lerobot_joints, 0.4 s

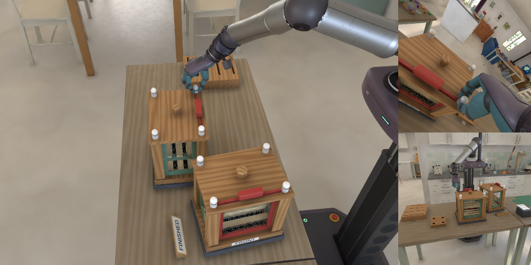R joints 9 71 -42 77 -73 -45 78, 634 -293 1092, 5 -4 -100, 100 0 5, 10, tips 16 32 124, 24 56 125, 6 59 125, -10 43 56, -22 42 51. Torso joints 978. Base. Camera 725 725 1915, -7 -69 -72, -99 10 0
{"j1.pos": 8.5, "j2.pos": 70.8, "j3.pos": -42.2, "j4.pos": 77.2, "j5.pos": -73.5, "j6.pos": -44.6, "j7.pos": 78.2, "grip.pos": 10, "thumb_x.pos": 15.8, "thumb_y.pos": 32.2, "thumb_z.pos": 124.1, "index_x.pos": 24.0, "index_y.pos": 55.6, "index_z.pos": 125.4, "middle_x.pos": 6.5, "middle_y.pos": 59.0, "middle_z.pos": 124.6, "ring_x.pos": -10.5, "ring_y.pos": 42.7, "ring_z.pos": 55.6, "little_x.pos": -21.9, "little_y.pos": 41.8, "little_z.pos": 50.7, "t1.pos": 977.5, "forward.pos": 0.0, "left.pos": 0.0, "turn_left.pos": 0.0}

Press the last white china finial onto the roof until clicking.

{"j1.pos": 8.6, "j2.pos": 71.1, "j3.pos": -42.0, "j4.pos": 77.0, "j5.pos": -73.2, "j6.pos": -44.5, "j7.pos": 77.9, "grip.pos": 0, "thumb_x.pos": 16.8, "thumb_y.pos": 55.7, "thumb_z.pos": 115.6, "index_x.pos": 21.5, "index_y.pos": 45.9, "index_z.pos": 121.3, "middle_x.pos": 5.4, "middle_y.pos": 45.4, "middle_z.pos": 118.5, "ring_x.pos": -10.5, "ring_y.pos": 42.7, "ring_z.pos": 56.6, "little_x.pos": -21.5, "little_y.pos": 41.7, "little_z.pos": 51.0, "t1.pos": 977.5, "forward.pos": 0.0, "left.pos": 0.0, "turn_left.pos": 0.0}
